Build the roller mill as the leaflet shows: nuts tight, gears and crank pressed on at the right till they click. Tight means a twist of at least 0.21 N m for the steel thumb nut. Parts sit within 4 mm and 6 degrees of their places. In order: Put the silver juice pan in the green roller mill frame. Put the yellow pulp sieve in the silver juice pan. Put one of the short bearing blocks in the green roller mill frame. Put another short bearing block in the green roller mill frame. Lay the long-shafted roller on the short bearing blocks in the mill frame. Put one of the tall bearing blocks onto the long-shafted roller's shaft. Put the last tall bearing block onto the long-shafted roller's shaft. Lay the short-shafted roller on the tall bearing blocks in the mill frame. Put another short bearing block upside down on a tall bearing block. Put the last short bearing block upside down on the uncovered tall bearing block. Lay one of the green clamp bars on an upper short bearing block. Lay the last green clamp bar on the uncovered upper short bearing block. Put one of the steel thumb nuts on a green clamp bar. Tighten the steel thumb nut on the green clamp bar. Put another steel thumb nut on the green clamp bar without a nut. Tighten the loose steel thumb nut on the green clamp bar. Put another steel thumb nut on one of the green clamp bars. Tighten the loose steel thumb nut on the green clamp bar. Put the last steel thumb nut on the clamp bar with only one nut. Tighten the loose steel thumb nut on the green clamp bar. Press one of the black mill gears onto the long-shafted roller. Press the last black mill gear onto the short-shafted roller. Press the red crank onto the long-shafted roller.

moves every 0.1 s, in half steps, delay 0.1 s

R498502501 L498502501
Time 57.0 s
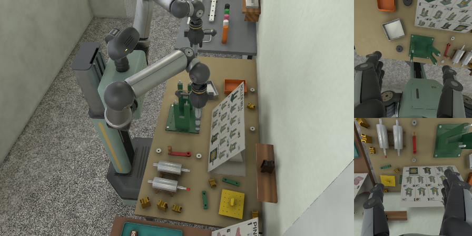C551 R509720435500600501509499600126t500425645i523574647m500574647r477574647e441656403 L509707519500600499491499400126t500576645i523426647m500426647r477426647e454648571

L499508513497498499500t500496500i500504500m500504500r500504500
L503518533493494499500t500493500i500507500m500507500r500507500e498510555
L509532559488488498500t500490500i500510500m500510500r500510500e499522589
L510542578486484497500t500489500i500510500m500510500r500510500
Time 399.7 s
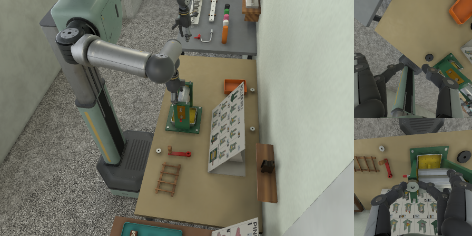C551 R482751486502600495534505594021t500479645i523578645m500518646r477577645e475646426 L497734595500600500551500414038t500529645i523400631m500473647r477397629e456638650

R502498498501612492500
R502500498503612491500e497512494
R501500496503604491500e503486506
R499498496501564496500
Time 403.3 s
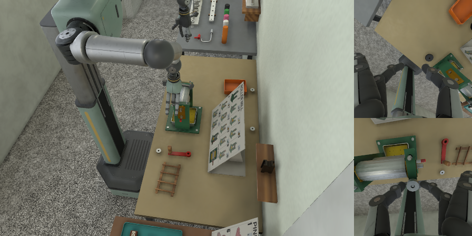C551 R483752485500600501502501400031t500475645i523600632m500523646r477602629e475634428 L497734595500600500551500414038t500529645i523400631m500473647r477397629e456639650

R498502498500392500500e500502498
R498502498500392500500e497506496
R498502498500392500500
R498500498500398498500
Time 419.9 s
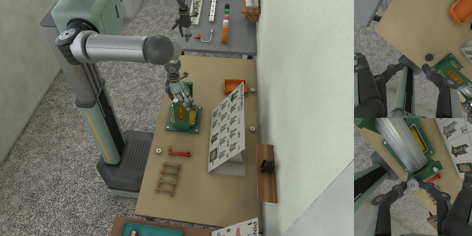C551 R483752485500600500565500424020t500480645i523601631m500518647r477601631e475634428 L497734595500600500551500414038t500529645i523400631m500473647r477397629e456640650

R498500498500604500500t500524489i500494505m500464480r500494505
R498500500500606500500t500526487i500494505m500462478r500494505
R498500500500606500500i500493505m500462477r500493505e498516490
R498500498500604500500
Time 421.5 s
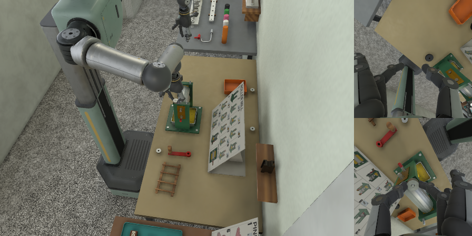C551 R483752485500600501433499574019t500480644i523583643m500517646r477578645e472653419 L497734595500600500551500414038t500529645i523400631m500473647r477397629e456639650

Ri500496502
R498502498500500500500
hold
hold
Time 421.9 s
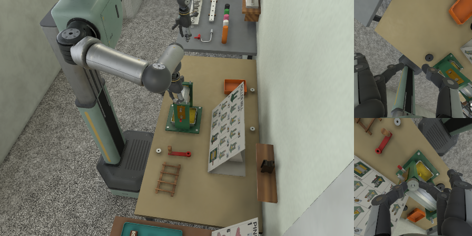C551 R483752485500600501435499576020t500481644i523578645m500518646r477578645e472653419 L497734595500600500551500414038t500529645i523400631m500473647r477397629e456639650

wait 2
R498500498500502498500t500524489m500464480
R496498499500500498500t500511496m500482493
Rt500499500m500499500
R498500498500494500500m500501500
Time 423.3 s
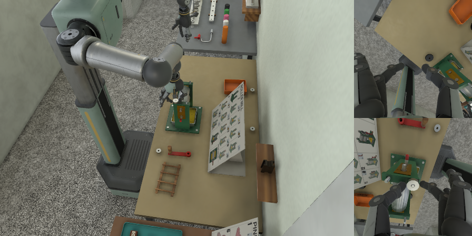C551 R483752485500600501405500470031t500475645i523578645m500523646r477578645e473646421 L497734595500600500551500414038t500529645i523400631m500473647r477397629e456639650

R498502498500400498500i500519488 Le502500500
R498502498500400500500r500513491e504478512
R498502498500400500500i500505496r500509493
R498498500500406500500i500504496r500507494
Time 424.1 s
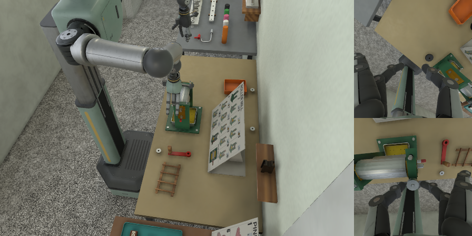C551 R483752485500600501485501401031t500475645i523597634m500524646r477600632e474640424 L497734595500600500551500414038t500529645i523400631m500473647r477397629e456640650

Rt500502500i500505495m500499500r500503497
Rt500505500m500496500
hold
Rt500505500m500496500
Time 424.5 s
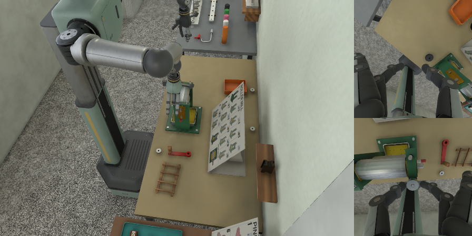C551 R483752485500600501485501401027t500477645i523601630m500522646r477600632e474640424 L497734595500600500551500414038t500529645i523400631m500473647r477397629e456640650

Rt500499500m500496501
Rt500505498i500500501m500493498r500503498
Rt500516494i500497503m500478491r500500499
Rt500525489i500494505m500466482r500496503
Rt500519492i500494505m500475488r500494505
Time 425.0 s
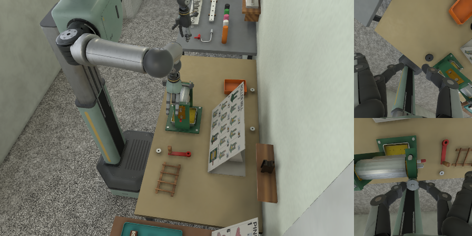C551 R483752485500600501485501401022t500479645i523601630m500518646r477600632e474640424 L497734595500600500551500414038t500529645i523400631m500473647r477397629e456640650

Rt500518493i500494505m500476489r500494505
Rt500520491i500494505m500472486r500494505
Rt500523490i500493505m500468483r500493505
Rt500525488i500493505m500465480r500493504
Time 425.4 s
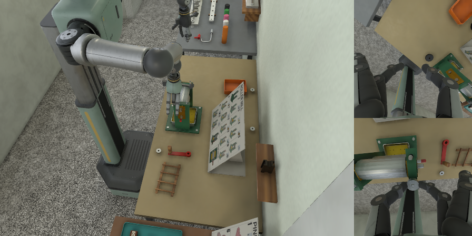C551 R483752485500600501485501401021t500479644i523594636m500518646r477593637e474640424 L497734595500600500551500414038t500529645i523400631m500473647r477397629e456640650

Rt500527487i500493504m500463478r500496503
Ri500494504m500464479r500496502
R498500498500506500500i500495503r500496502
R498500498500532500500i500495502r500498501
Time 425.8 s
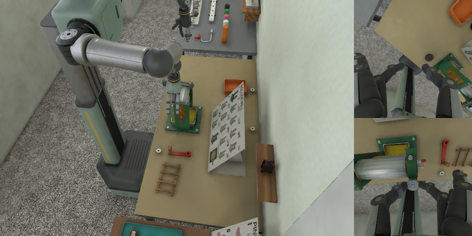C551 R483752485500600501485501401021t500480644i523586641m500518646r477586641e474640424 L497734595500600500551500414038t500529645i523400631m500473647r477397629e456640650

R498500498502556500500i500498501r500497502e497508492
R498500498502542500500i500498501m500463479r500496502
Ri500496502r500497501
R500500498500504498500i500497501
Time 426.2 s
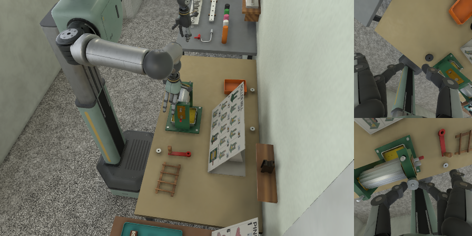C551 R482752485500600501458501409020t500480644i523583643m500518645r477582644e474641423 L497734595500600500551500414038t500529645i523400631m500473647r477397629e456639650

Rr500498501
Ri500498501r500496501
R501500496500506500500
R502500498500542500500
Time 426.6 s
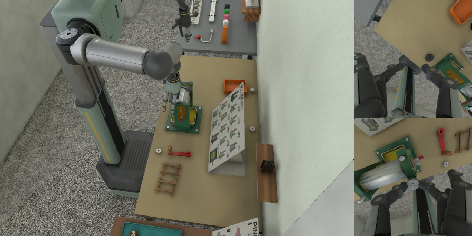C551 R482752485500600501457501410020t500480644i523579645m500518645r477579645e474642423 L497734595500600500551500414038t500529645i523400631m500473647r477397629e456639650

R502500498500574500500
R498500498500556500500
R496500499500522500500
hold
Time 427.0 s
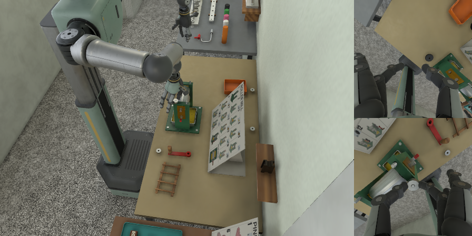C551 R483752485500600501427501431019t500481644i523578645m500518645r477577645e473644422 L497734595500600500551500414038t500529645i523400631m500473647r477397629e456639650

hold
Rt500519492m500471486
Rt500507498m500489497
Rt500499500m500500501
Rm500501500
hold
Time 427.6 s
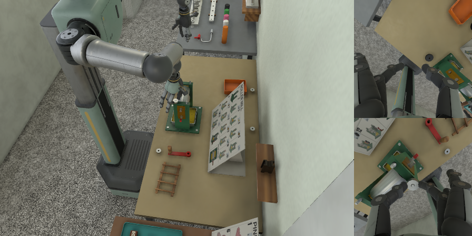C551 R483752485500600501427500431023t500479645i523578645m500519647r477577645e473644422 L497734595500600500551500414038t500529645i523400631m500473647r477397629e456639650

Rt500500499m500500499
Rt500498500i500503499m500503500r500503499
Rt500496500m500505500
Rt500496500m500504500
Rt500498500i500502499m500502500r500503499
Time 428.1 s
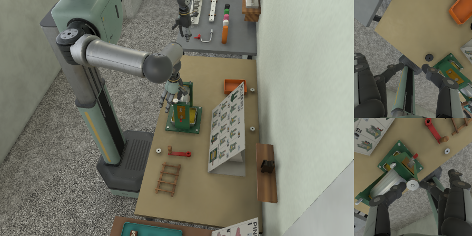C551 R483752485500600501427501432032t500475644i523581644m500524646r477580644e473644422 L497734595500600500551500414038t500529645i523400631m500473647r477397629e456639650

R498502500t500499500i500510494m500501500r500512493
Rt500499500i500515490m500501500r500516491
Ri500515490r500516490
Ri500511492r500511492
Ri500508493r500506495
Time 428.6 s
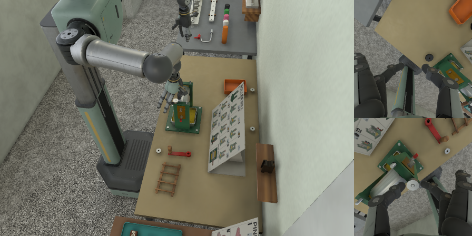C551 R483752485500600501427501432033t500474644i523596635m500525646r477597634e473644422 L497734595500600500551500414038t500529645i523400631m500473647r477397629e456639650

R498498498t500497500m500503500r500504497
R498478498i500504497r500504497
R495456495r500502498
R479452471500494500500e481458467
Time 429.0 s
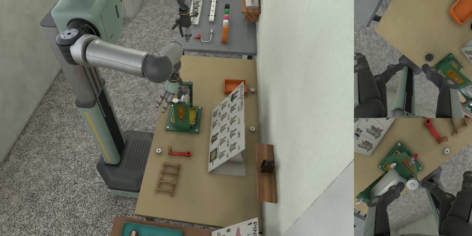C551 R483748485500600501427501432038t500472644i523602629m500527646r477602630e473641420 L497734595500600500551500414038t500529645i523400631m500473647r477397629e456639650

R461460441500488500500r500501499e465462441
R449488421500484500500e452484422
R444520412500482500500r500503497e448506423
R444550415500484500500
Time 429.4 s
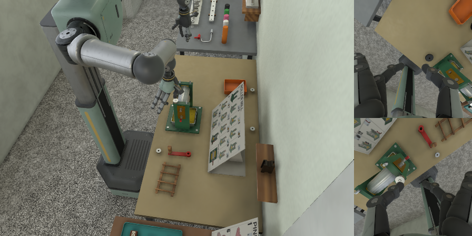C551 R474743472500600501434501425039t500471644i523603629m500528646r477601631e463637406 L497734595500600500551500414038t500529645i523400631m500473647r477397629e456639650

R450568425500484500500
R456584436498482500500e453566446
R461592443498482500500e452574453
R464598449500482500500e445582460
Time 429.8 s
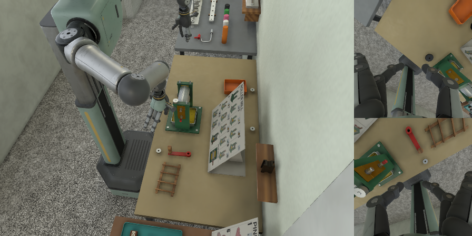C551 R464758456500600501444500417039t500471644i523603629m500528646r477600631e452650393 L497734595500600500551500414038t500529645i523400631m500473647r477397629e456639650

R469600454500484500500e448574465
R474598464500484500500e463562481
R480594473500484498500e467564493
R488582486500490498500e476558500
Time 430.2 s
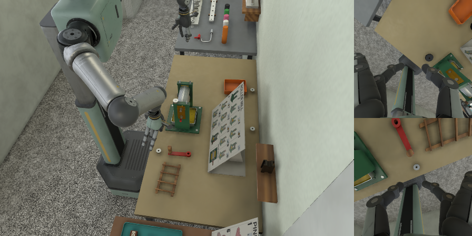C551 R458780447499600500455500411039t500471644i523603629m500528646r477600631e443665389 L497734595500600500551500414038t500529645i523400631m500473647r477397629e456639650

R493568493500496498500
R498556498500498498500
R498546500
R498536500
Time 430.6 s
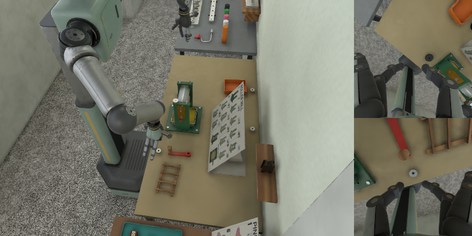C551 R457794445500600500458500409039t500471644i523603629m500528646r477600631e443673391 L497734595500600500551500414038t500529645i523400631m500473647r477397629e456639650

R498530500
R498524500
R498518500
R498516500
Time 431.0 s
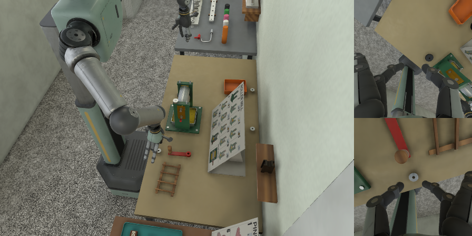C551 R457800445500600500458500409039t500471644i523603629m500528646r477600631e443677393 L497734595500600500551500414038t500529645i523400631m500473647r477397629e456639650

R498514500
hold
R498504498
hold
